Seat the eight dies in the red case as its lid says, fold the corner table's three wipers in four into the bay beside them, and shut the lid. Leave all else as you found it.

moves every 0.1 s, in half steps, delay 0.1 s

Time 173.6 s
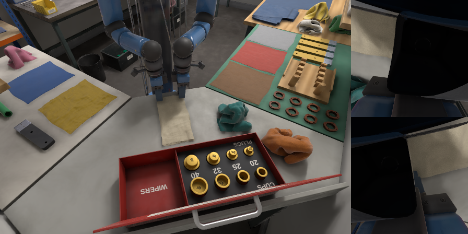C550 R475652403505600493514492401020e424601470 L501652407497600492486508599020e531601486

R500506500 L500506500
R500504500
L500502500
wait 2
R500502497500502500495 L501502499500502500495
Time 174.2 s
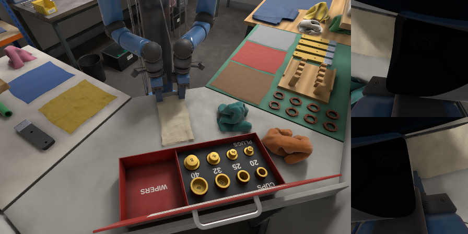C550 R475653403504600493514492401020e424601470 L501653407497600492486508599020e531601486

R501502496500502500490 L501502496500502500490
R500502494 L501502493
R501502493499500501493 L501502493501500499495
R501502493 L501502496
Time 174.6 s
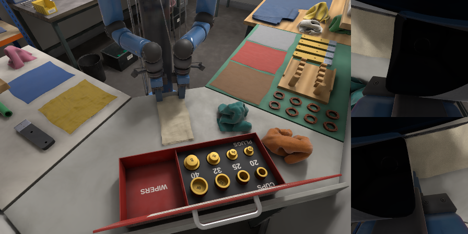C550 R475653402504600493513492401008e424601469 L501653406497600492487508599008e531601485

R500504494 L501504496
R500504494 L501504493
R500504494
R500504494
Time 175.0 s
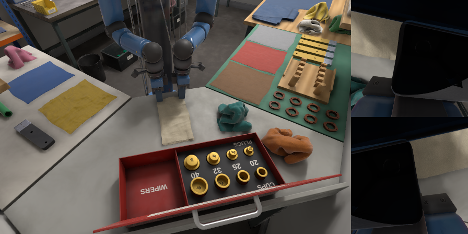C550 R476653401504600492513492401008e425601469 L501653405498600492487508599007e530601484

hold
hold
hold
R500498497 L501498496
R500490494 L501492493
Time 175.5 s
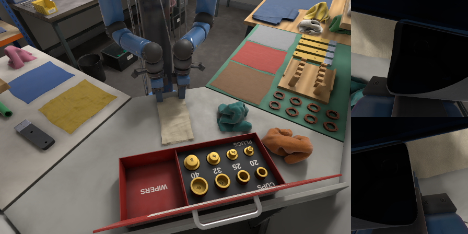C550 R476653401504600492513492401007e425601468 L501652405498600492487508599007e530601484

R500486492501500499495 L502488490
R502484490 L501484493499500501495
R501482493500500500494 L501482493
R503482494 L500482494
